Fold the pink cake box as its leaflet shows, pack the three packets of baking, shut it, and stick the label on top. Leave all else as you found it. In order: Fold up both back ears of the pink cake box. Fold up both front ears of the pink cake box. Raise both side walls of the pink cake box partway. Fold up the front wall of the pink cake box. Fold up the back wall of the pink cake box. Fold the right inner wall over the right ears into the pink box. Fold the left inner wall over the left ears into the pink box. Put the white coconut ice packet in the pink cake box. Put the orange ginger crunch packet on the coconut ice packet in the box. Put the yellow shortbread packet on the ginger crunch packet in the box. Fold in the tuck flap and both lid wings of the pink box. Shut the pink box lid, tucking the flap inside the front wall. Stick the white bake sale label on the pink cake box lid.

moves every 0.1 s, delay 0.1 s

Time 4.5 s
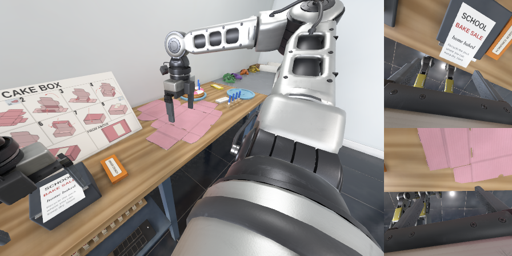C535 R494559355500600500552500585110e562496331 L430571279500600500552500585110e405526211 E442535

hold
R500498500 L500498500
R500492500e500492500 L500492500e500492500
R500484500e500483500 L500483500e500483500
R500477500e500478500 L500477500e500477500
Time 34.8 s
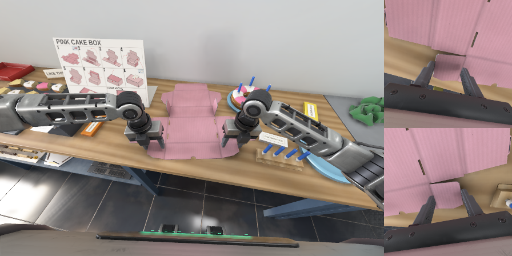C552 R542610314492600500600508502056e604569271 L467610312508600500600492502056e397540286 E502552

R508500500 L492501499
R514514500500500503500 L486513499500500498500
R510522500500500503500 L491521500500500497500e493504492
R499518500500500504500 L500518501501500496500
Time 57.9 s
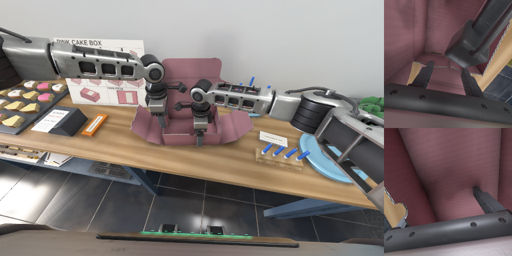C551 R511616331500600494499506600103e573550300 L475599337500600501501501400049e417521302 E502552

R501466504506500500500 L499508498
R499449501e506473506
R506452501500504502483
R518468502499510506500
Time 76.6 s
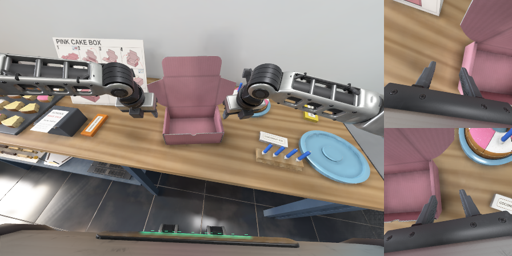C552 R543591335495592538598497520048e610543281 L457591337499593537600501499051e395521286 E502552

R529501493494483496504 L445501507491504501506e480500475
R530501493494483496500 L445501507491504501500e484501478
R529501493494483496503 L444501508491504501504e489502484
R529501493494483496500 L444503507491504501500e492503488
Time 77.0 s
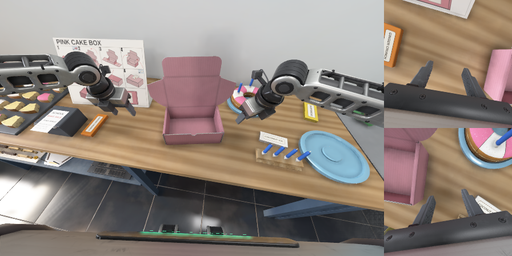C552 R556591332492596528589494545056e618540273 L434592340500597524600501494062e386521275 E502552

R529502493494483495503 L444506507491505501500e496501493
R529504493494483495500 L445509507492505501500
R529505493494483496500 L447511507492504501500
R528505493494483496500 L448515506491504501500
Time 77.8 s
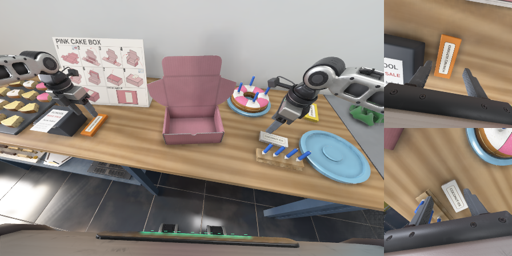C552 R582595326496600506552496585065e625536262 L391599345501600500598499482066e387525276 E502552

R525513494494484496500 L500500500
R515509496496490497500
R505503499
hold
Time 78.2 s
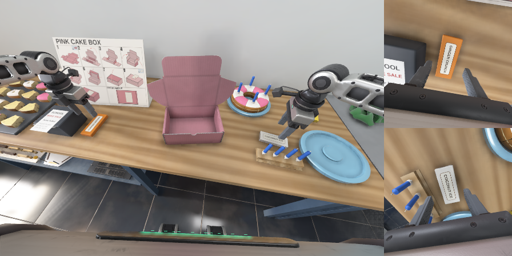C552 R590599324500600500536500593065e625536261 L391599345500600500598500482066e387525276 E502552

hold
R500522501500500500497 L500523500500500500497
R499543501e495510506 L500543500
R499544501500500500497 L500544500
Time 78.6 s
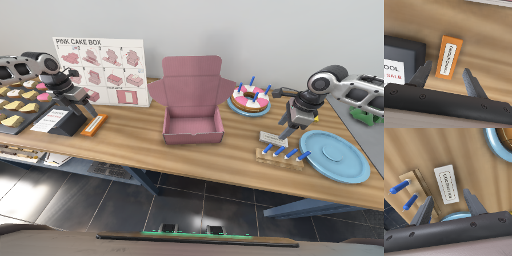C551 R590606324500600500535500593062e625539263 L391606345500600500598500482063e388529278 E502552

R500528501 L500529501501500500497
R500514499501500500497 L500514499
hold
R500500500500500500500 L500500500
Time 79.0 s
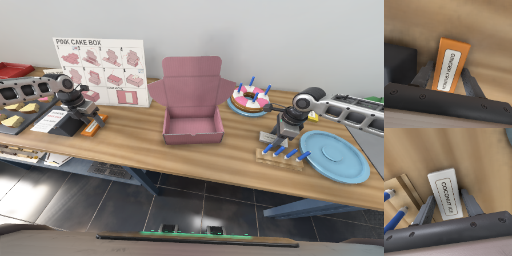C552 R590616324500600500535500594056e624541263 L391617345500600500598500482060e389533279 E502552

R500500500500500500497 L500500500500500500497
hold
R500500500500500500497 L500500500500500500497
hold
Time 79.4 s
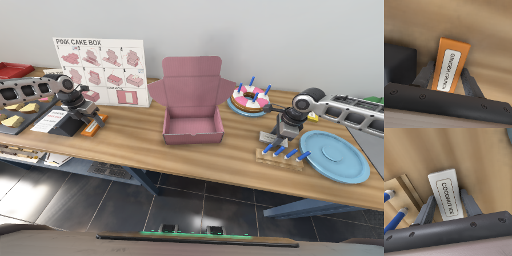C552 R590617324500600500535500594053e624541263 L391617345500600501598500482057e389533279 E502552

R500500500500500500497 L500500500500500500497
hold
R500500500500500500497 L500500500500500500497
hold
R500498500 L500498500
R500489500 L500489500
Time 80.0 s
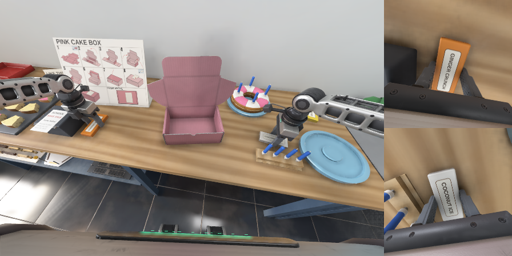C552 R590617324500600500535500594048e624541263 L391617345500600501598500482052e389533279 E502552

R500478501 L500478500
R500467500 L500467500e495482496
R500462499 L500462500e494482495
R501474500 L500473500
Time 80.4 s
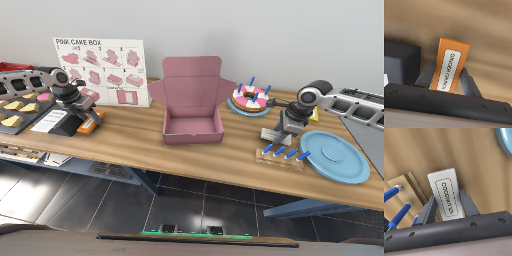C552 R590608324500600500535500594048e625539262 L391609345500600501598500482052e388529277 E502552

R500491500
hold
hold
R480491502500497500500 L510494498500507500500
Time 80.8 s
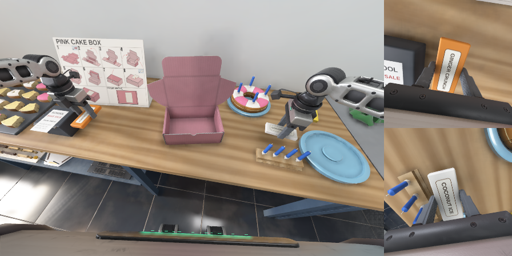C552 R590601324500600500535500594048e625537262 L391602345500600501598500482052e387526276 E502552

R461483505500494500500 L519488496500514500500
R451480507500493500500 L523486496500517500500
R451483507500494500500 L523488496499516501500
R450487507500493500500 L524488496500516500500
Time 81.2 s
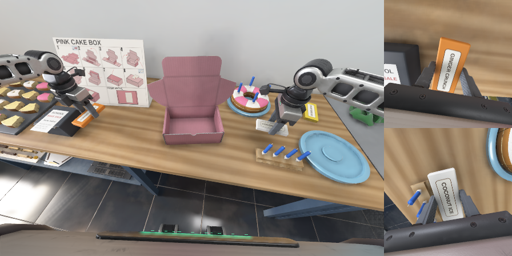C552 R577596326500600500529500596048e621537269 L397598344500600501594500466052e386524275 E502552

R450492507500493500500e475499531 L524490495500517500500
R450496507500494500500 L524492495500517500500
R450499507500494500500 L525493495500516500500
R450500506500493500500 L526495495499516500500
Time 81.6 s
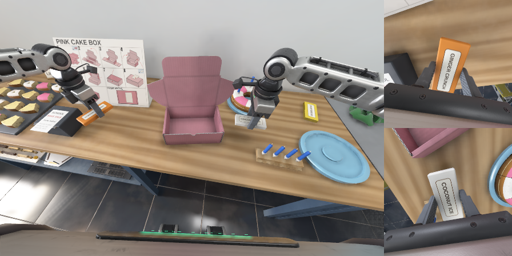C552 R555592329500600500520500598048e610537282 L407594342500600501583501444052e386523275 E502552

R450500506500493501500 L526498495499516500500e504495505
R450500507500493501500 L526499495500517500500
R450500507500493500500 L526499495500517499500
R449499507500493500500 L526499495500516499500
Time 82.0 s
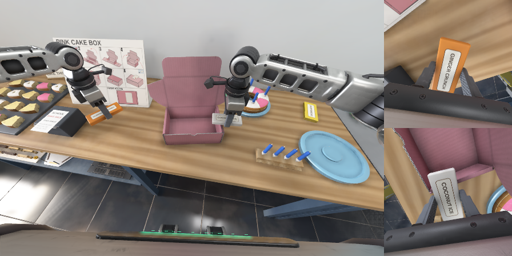C552 R534593331500600500510500600048e595539293 L418593340499600500567501426052e387522277 E502552

R449499507500494500500 L527500495500516500500
R450500507501494500500e455497514 L527500495500516500500
R454503506501494500500e458497510 L527500495500516500500
R471518504500496501500 L526500494500516500500
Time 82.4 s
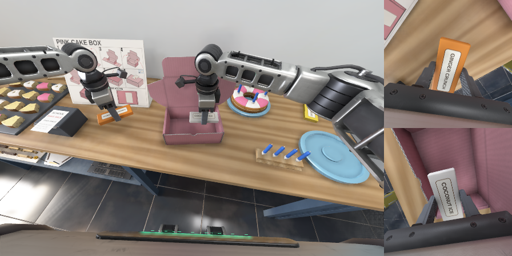C552 R512593334501600500500500600048e575539301 L430592338500600500547500412052e390521280 E502552

R489536501 L526500494500517500500
R501546500 L527499495500517500500
R501545500 L527499495500516500500e512495512
R501534500 L526500495500516500500
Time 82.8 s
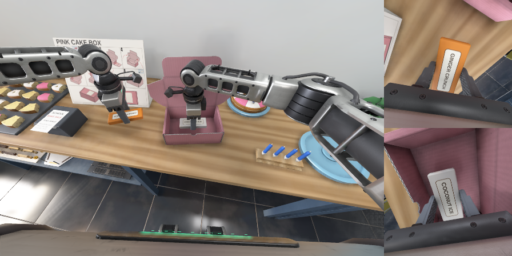C552 R504605335500600499496501600048e567545301 L441592335500600501524501403052e393521284 E502552

R501522500501500500518 L524500495500515500500
R501510500 L516500497500509500500
R500504500
L500499500500501499500
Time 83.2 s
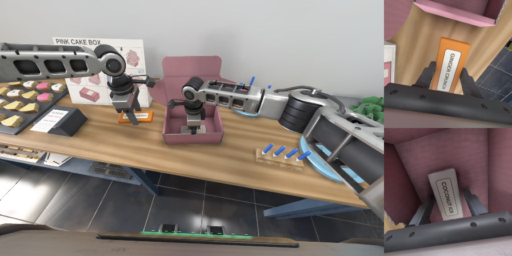C552 R505616335500600500496500600066e566550300 L451592334499600500504500400052e397520288 E502552

hold
hold
hold
R500478500500500500503 L508500500
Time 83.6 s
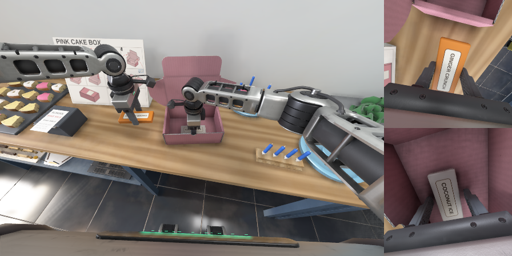C552 R504616336500600500496500600066e566550300 L451592334500600500503500400052e397520288 E502552

R500457500500500500504e506477506 L516500501
R501448500e505472507 L521500501
R503452499500501500500 L521500501
R519468500502507501500 L520500501
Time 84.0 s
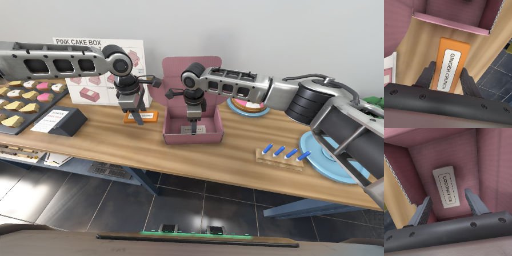C552 R505602336500600501496499600070e568543302 L456593334500600500503500400052e401520291 E502552

R537484501504514503500 L520499501
R547493502505518504500 L520499500
R547494502505518504500 L520499500
R546494502505518503500 L519500501
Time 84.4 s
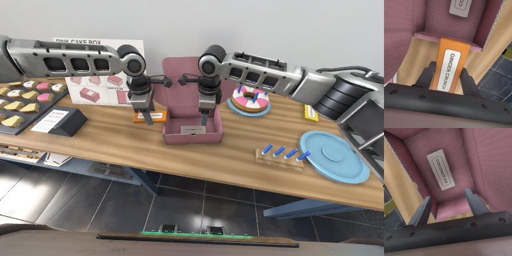C552 R517592336497600506514494599070e583540299 L465593334500600500503500400052e406520295 E502552

R546494502505518503500e543496478 L520500501
R546494502506518503500e539495477 L520500500
R546494503506518503500e538495474 L520500500
R546496504505517504500 L520500501
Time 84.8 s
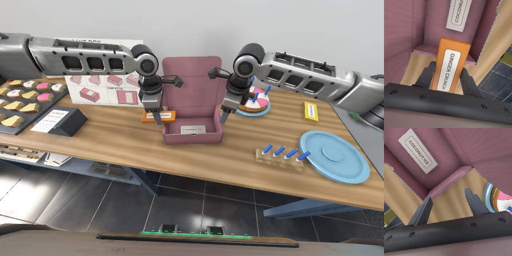C552 R537589337495599516540488591070e601539290 L473593334500600500503500400052e413521299 E502552

R547498506505517504500 L520500501
R547500508505518503500 L520499500e517496507
R546502510506518503500 L519499500e518496507
R545504512506518504500 L519499501
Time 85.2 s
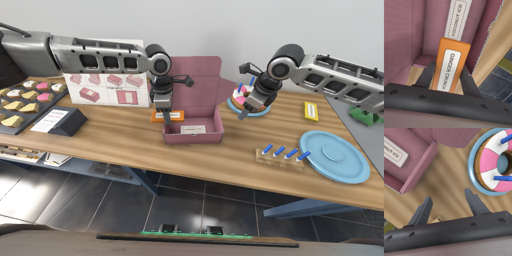C552 R557588339495597525563484576070e614538278 L482592335500600500503500400052e420520302 E502552

R546505513506518504500 L520500501500500500500
R546505513505518503500 L520500501
R546505514506517503500 L520500501
R546505514506517503500 L519501500
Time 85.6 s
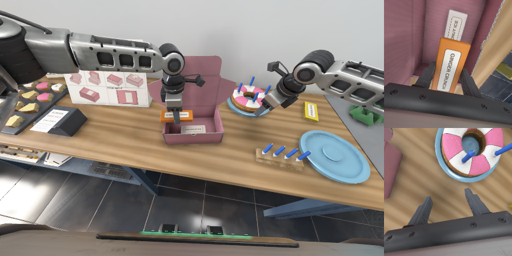C552 R577590345497594534581482555070e622538268 L490592335500600500503500400052e427520305 E502552

R547505513506518503500 L518502500
R547505513506518504500 L516504501
R546505513506518504500e505497490 L515507501
R546505513505518504500 L515508501
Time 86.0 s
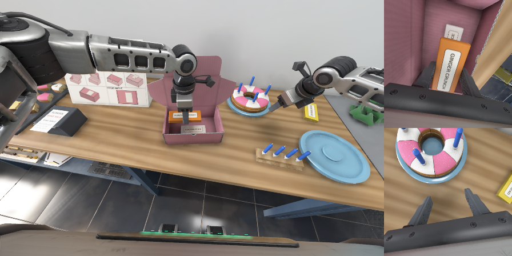C552 R599592351503590543595484527070e626538260 L499594335500600500503500400052e436522307 E502552

R546504513506518503500 L514509500
R547506513506518503500 L510511500
R547505513506518503500 L506514500
R546505513506517503500 L503517500
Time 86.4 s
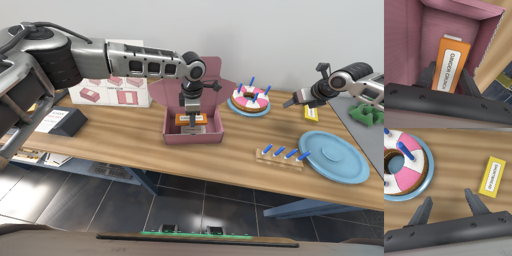C552 R617595356510587548599487503070e626539259 L504598335500600500503500400052e440525307 E502552

R546505512506517503500 L501518500
R547505512506518504500 L500519500
R547505512506518504500 L500519500
R547505512505518503500 L499519500e504506500
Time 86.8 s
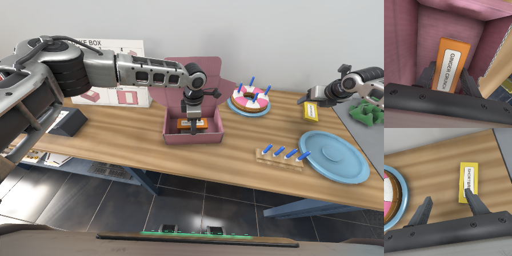C552 R637597361518584552597494476070e625541262 L505606336500600500503500400052e441530307 E502552

R543504511505517503500 L499516501500500500518e504506500
R526502507504510502500 L500510500
R509500503
hold
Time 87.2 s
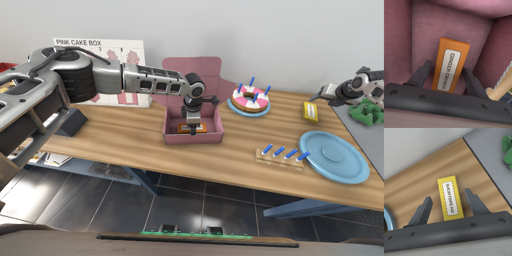C552 R654599365526581552589500455070e621543268 L504613335500600500503500400070e443533307 E502552

hold
hold
hold
R500500500
hold
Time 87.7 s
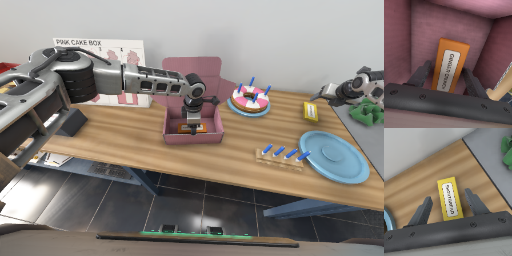C552 R654599366526581553590500455070e620543268 L505613335500600500503500400070e443533307 E502552

R499512501 L500490500
R498534502 L500473500
R498544502500500500497 L500460501500500500503
R499537500 L499456500
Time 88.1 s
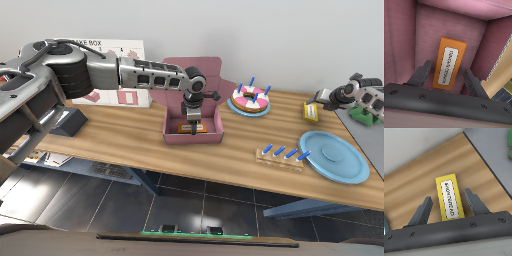C552 R654608366526581553590500456070e619546270 L505605336500600500503500400070e442530307 E502552

R500521500500500500497 L499465499e498479500
R500508500e498501504 L500483499
L500497500
R500499500
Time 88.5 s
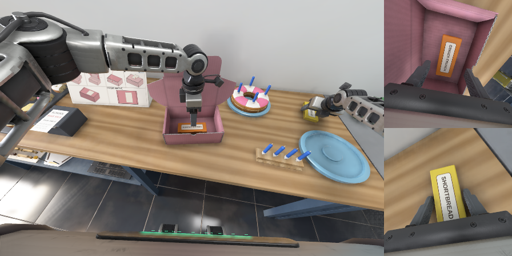C552 R653615366526581553590500456064e615550273 L504593335500600500503500400073e440522307 E502552

R500500500500500500497
hold
R500500500500500500497
hold
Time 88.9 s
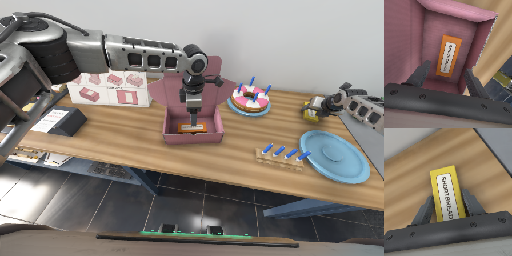C552 R654615366526581553590500456058e615549273 L504593336500600500503500400073e440522307 E502552

R500500499500500500497
hold
R500500500500500500497
hold
R500495500
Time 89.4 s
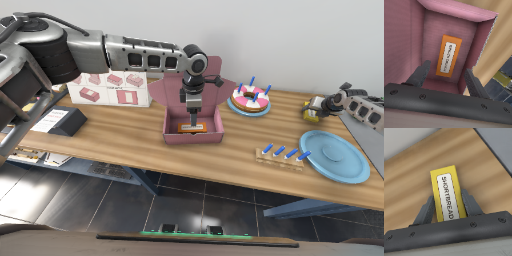C552 R653615366526581553590500456056e615549273 L504593336500600500503500400073e440522307 E502552

R500485500
R500472500
R500461500
R500466500
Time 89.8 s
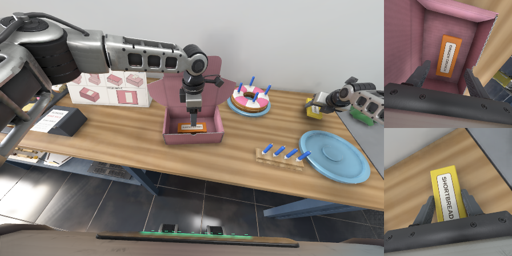C552 R653605366526581553590500456056e619545270 L504593335500600500503500400073e440522307 E502552

R500483500
hold
R500500500
hold
R490498498500496500500 L489499500500500496497
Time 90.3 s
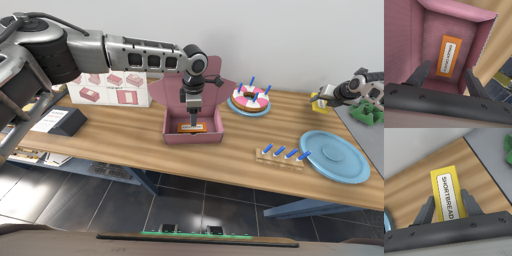C552 R653600366526581553590500456056e620543269 L504593335500600500503500400073e440522307 E502552

R472496493500489500500 L469497501500499489500
R457494489500483500500 L453496501500499484497
R452493487500481500500 L449495500500500482500
R453494488500481500500 L451494501499500482497e436508469
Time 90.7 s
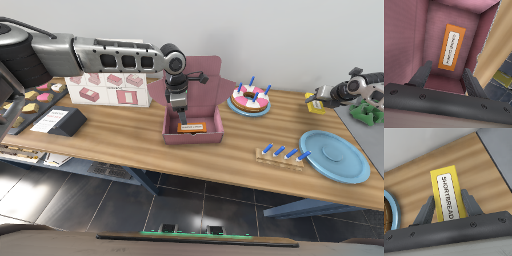C552 R643599364518581556595500469056e624542262 L493592336513599500504500400067e423523303 E502552

R454495488500481500500 L451494502499500483500e444507465
R453494487500481500500 L450494502500500483497
R453494487500482500500 L449494502500500483500
R454493488500482500500 L453489507499500484497
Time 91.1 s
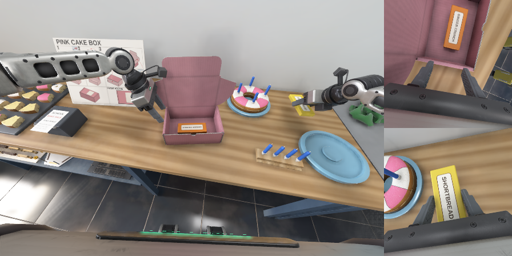C552 R621596358501581559600500499056e628540254 L469589336541591500504498400061e393529284 E502552

R454495487499481500500e503494494 L459481516499500486500
R454495487500481501500e502494497 L470473526500500490497
R454494487500482501500 L483467535
R454494487500482500500 L502472535500500499497
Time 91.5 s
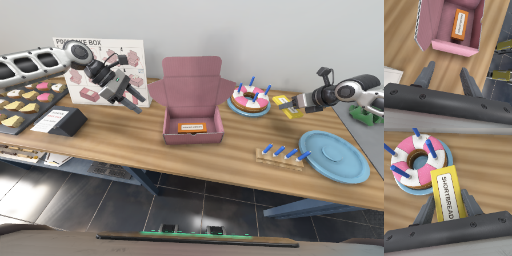C552 R603594353487581557597500523056e629538252 L454582343557582500504497400055e390530279 E502552

R454494487500481500500 L519485529
R454494486500481500500 L522496518500500501497
R454494486500481500500 L513500508
R454494487500481500500 L503500502500500500497
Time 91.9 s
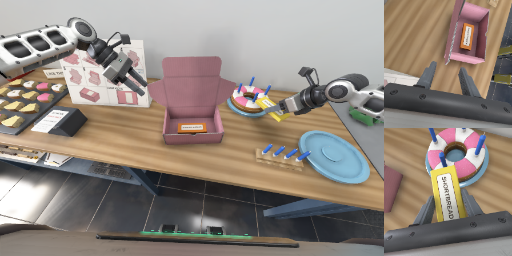C552 R584592347472581552587499549056e628539253 L459574355557582499503497400049e398528289 E502552

R453495489500482500500
R453497490500482501500 L500500500500500500497
R454498491500481501500e490505520
R454499492499481500500e488505523 L500500500500500500497e499496499
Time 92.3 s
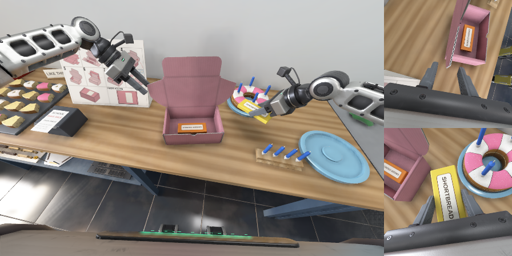C552 R564590342459581542571499571056e626541259 L460574355557582499503497400043e399528290 E502552

R453500494500482500500e484507526
R453501495500482500500 L500500500500500500497
R453501496500482500500
R453501496500482500500 L500501500500500500497
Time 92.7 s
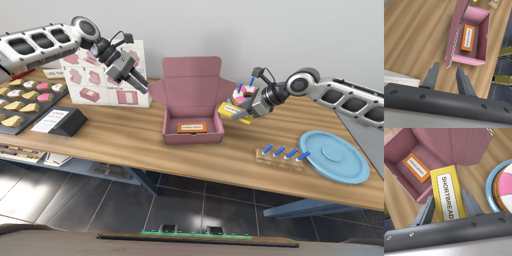C552 R544590339449581529549500587056e620544269 L460574355557582499503497400037e399527290 E502552

R454501496500481500500
R454501495500481500500
R454501495500482500500
R454502496500482501500e467503526
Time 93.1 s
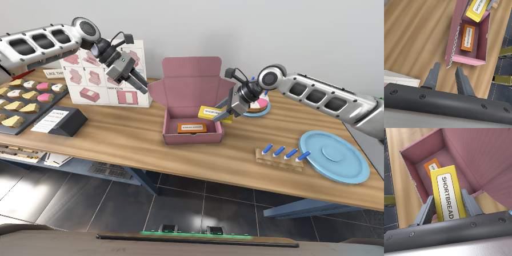C552 R524591337443581513522500597056e608548281 L460575355557582499503497400034e399527290 E502552

R455502496500482501500
R465513496500486500500
R483534498
R497543500
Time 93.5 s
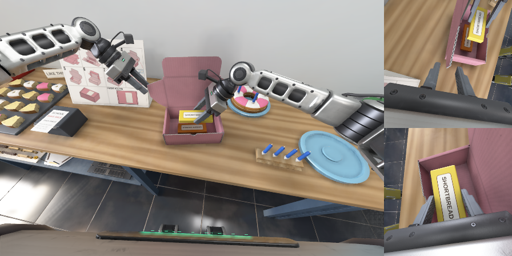C552 R505593335441581498498500600056e594550291 L460575355557582499503497400034e399527290 E502552

R501532500
R501516500
R501506500
R501502500
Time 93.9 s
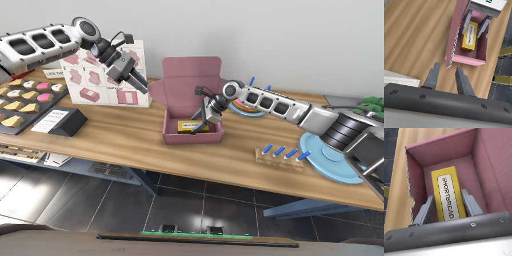C552 R504606335441581498497500600056e591556290 L460575355557582499503497400034e399527290 E502552

hold
hold
R500501500500499500518
hold
R500500500500500500500
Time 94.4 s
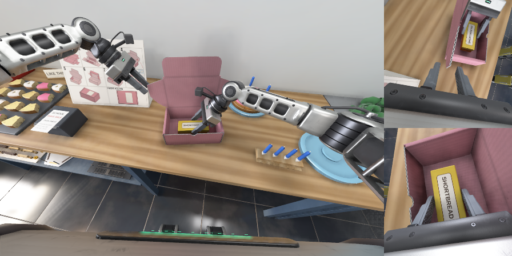C552 R505607335441581498496500600073e591557289 L460575355557582499503497400034e399527290 E502552

hold
R500492500
R500480500
R500470500500500500504
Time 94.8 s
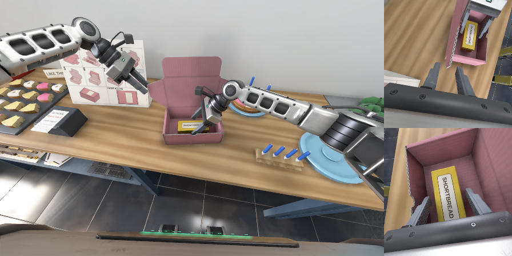C552 R504605335441581498496500600074e591556290 L460575355557582499503497400034e399527290 E502552

R500468500
R506464501500500499497e507480505
R517459504e513476502
R526454505499500498497
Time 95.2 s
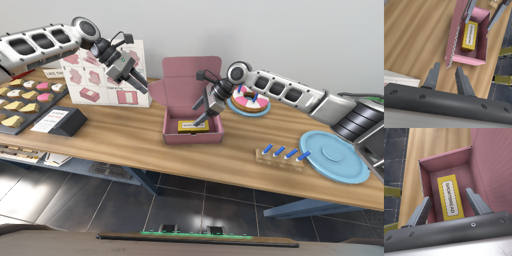C552 R508587336442581498497500600075e596547291 L460574355557582499503497400034e399527290 E502552

R528453505
R528453506499499498497
R528454506499500498500
R528453506499500498497
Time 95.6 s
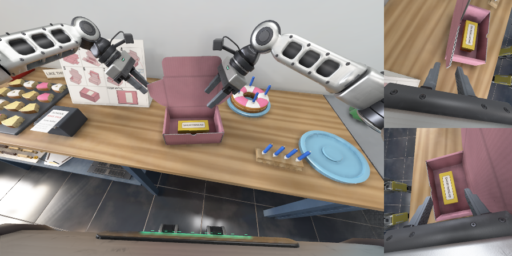C552 R518570338444583497496501600069e600540291 L460574355557582499503497400034e399527290 E502552

R528453506499500498500
R526454509500500497497e502474501
R522456514500500497500e495471505 Le500501500
R511463525499500497497
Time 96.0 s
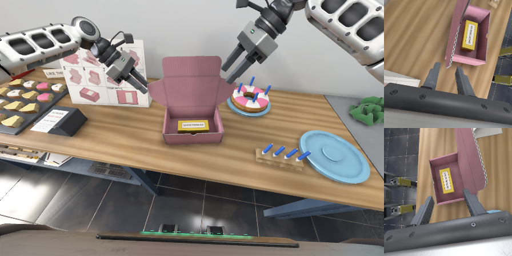C552 R531547343447585497497502600063e601526291 L460574355557582499503497400034e399527290 E502552

R494477538
R480499539499500498497
R472520529500500498500
R477526516501500499497
